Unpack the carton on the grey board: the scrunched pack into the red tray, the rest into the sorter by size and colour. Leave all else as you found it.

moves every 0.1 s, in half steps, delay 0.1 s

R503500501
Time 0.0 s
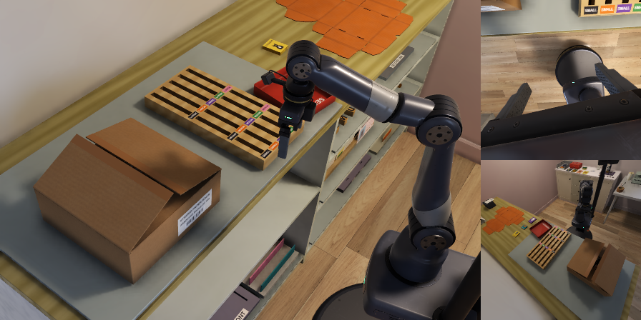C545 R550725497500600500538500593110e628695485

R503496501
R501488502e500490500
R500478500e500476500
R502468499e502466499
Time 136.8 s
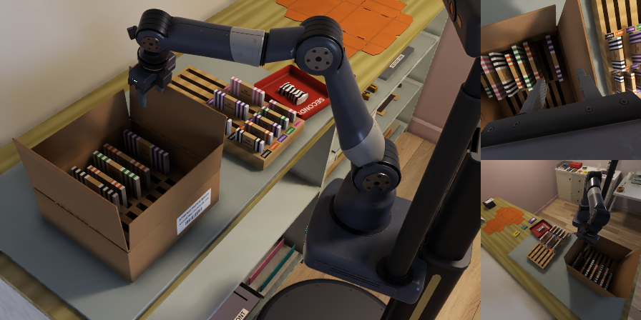C545 R463712514488596527559485579052e555652489

R484602480504500499500
R492602490
R500602500
R506590506500500500500
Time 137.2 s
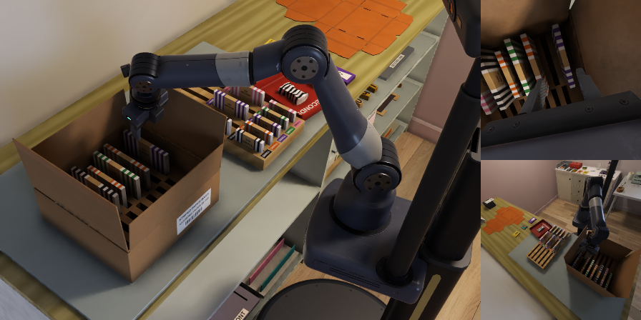C545 R460735511489595529559483579052e548656488

R507566508
R506540506
R506516504
hold
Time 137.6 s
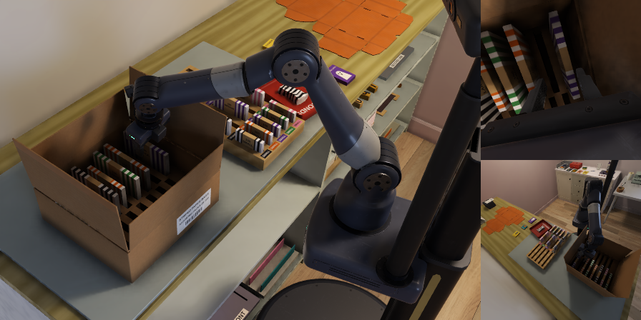C545 R461748512490595529559482579052e544659488

hold
hold
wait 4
R506522504
R510548509500498500500
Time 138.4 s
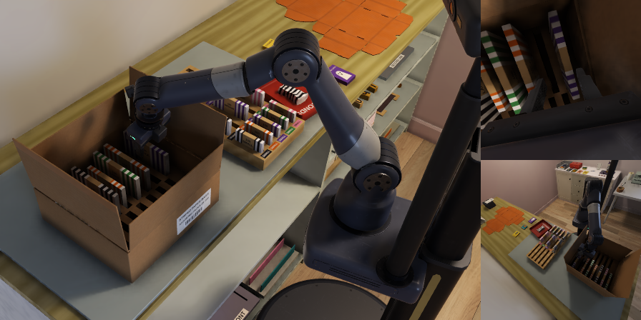C545 R461748512490595529559483579052e544659488

R510558511
R510552509
R506530506
hold
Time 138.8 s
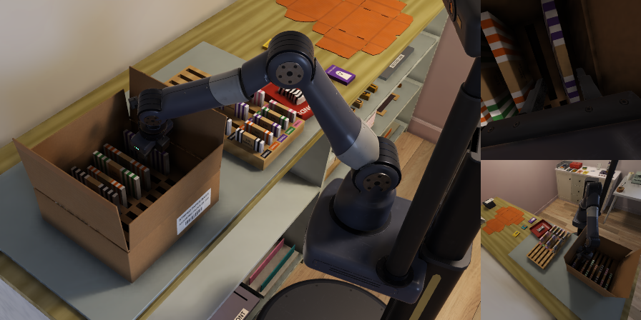C545 R462760514489595529559483579052e541662490

R503498501
R503498501501500502460
R503498501501500502460
R503498501500500500464
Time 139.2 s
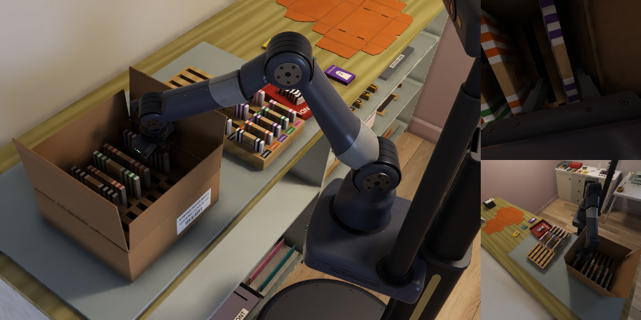C545 R462761514489595529559483579046e541662490

hold
hold
hold
hold
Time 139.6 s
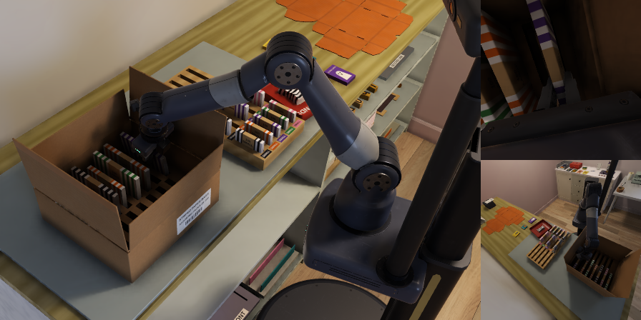C545 R462761515489595529559483579014e541662490

hold
R504498501500500500496
R504498501500500500505
hold
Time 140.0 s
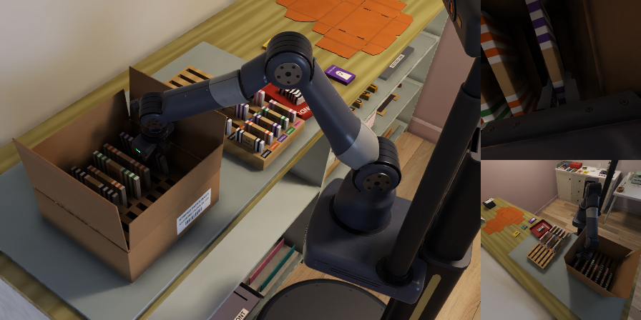C545 R462761514489595529559483579014e541662490

hold
R502498499
hold
hold
R499472498
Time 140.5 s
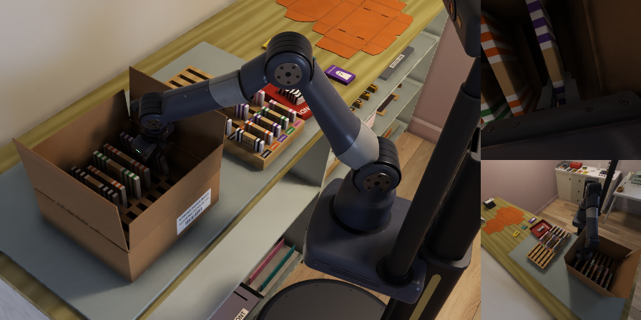C545 R462761514489595529559482579014e541662490

R495444493498500501500
R494414489495500504500
R493396487492500507500
R494386489487500511500
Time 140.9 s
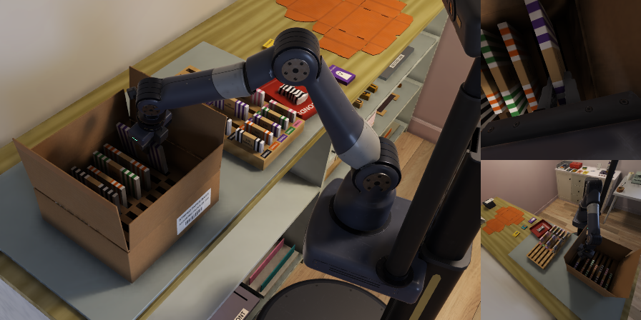C545 R461747512488596527559485579014e544659489

R497390492483500512500
R502390499487500511500
R506388504492500507500
R512390511
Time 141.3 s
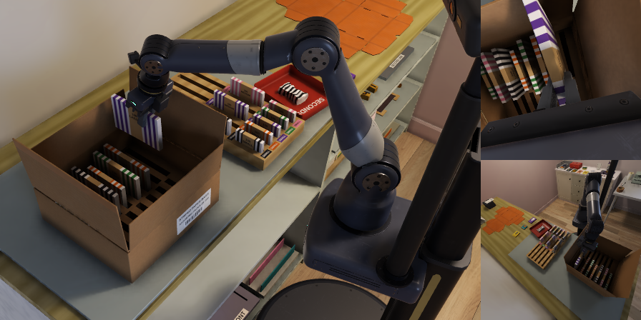C545 R460723511480596517559498580014e553653490

R517392517498500501500
R521394522
R521396529
R524406544
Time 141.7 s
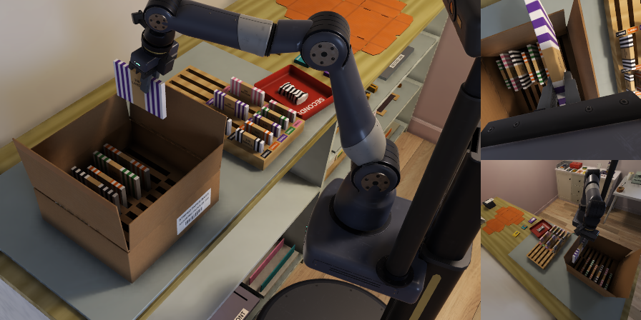C545 R464700515479597515559500581014e558650491

R526420563
R527456584
R526492599
R527522601503502501500
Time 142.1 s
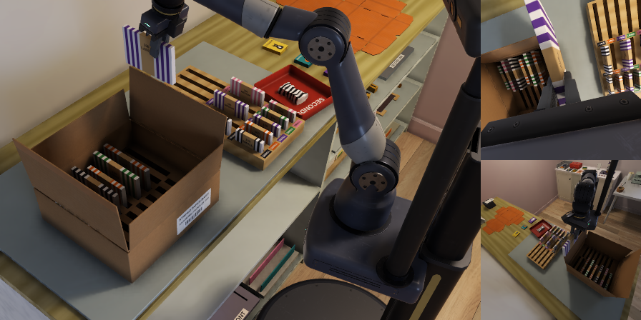C545 R469686530480597515559500581014e559651496

R529540600503502503500
R529550589
R530558585503500503500
R529564583
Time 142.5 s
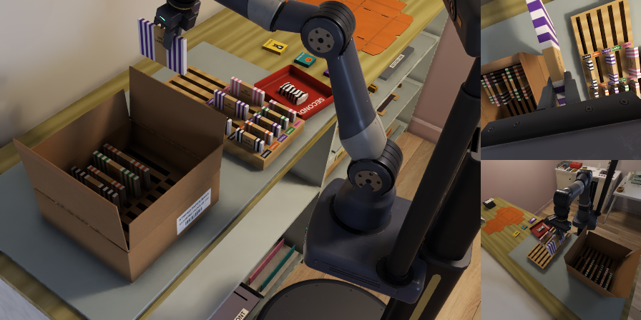C545 R474696551478596516560500580014e561651503

R529566583503500503500
R529566583
R529564581501500504500
R528564579501500504500
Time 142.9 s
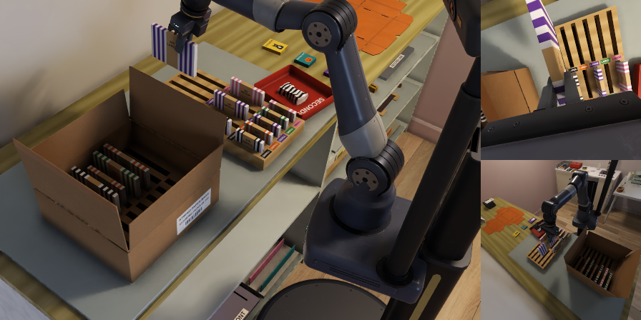C545 R480711570476596518560500580014e563652509

R529566581503500503500
R527566577503500503500
R526570574
R522582556503500501500
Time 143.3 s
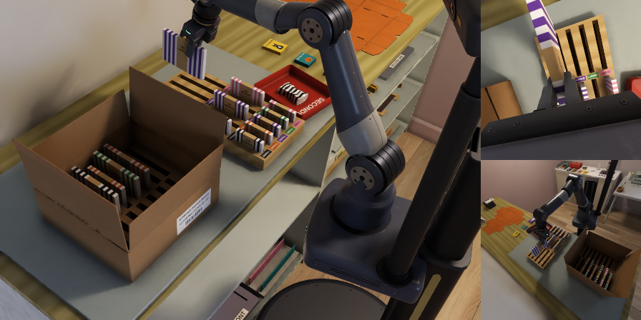C545 R485726587474595519560500580014e562656518

R517592536
R510580518
R506556506
R504526501
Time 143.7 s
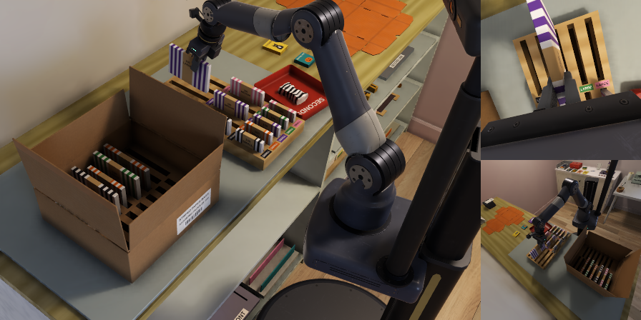C545 R488744595474594520560500580014e559661526

R504506499
hold
R501498497
hold
hold
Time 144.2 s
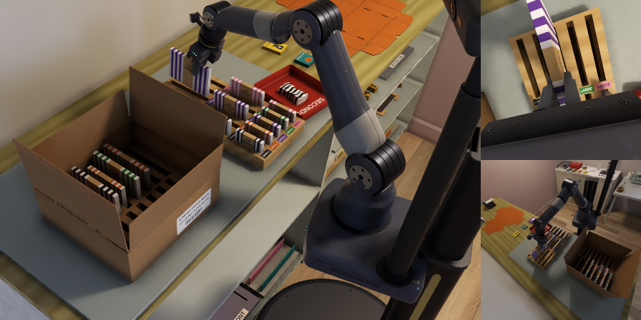C545 R488747595474594520560500580014e559662526

hold
R501498497
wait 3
R501506502499500503500
R501514504497500503500
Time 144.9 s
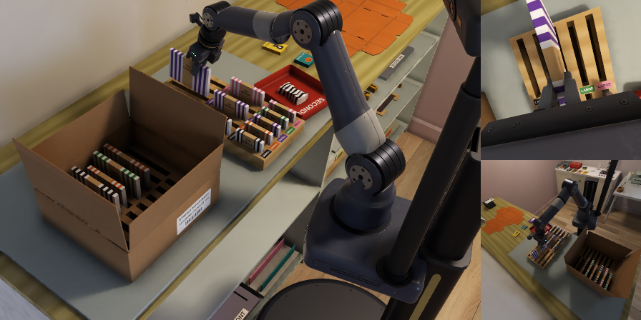C545 R488747594474594520560500580014e559662526

R501518504
R503516501
R505514496
R506510494499500498500
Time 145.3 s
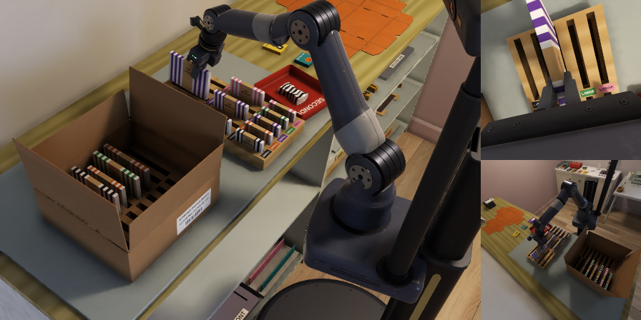C545 R488751595473594519560501580014e558663528

R503510497496500495500
R500516500493500492500
R498528501493500492500
R497542497494500494500
